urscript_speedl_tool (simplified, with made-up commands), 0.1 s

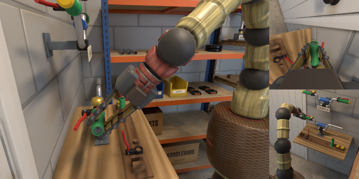R -97 231 394, -68 73 8, -73 -67 -14, 30. Base. Camera 435, 0 32 95, 100 0 0

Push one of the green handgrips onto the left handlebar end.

speedl(in_tool([-0.040, 0.001, 0.017, 0.00, -0.14, 0.01]), a=5)
rq_move(213)
set_base([0.000, 0.001, 0.01])
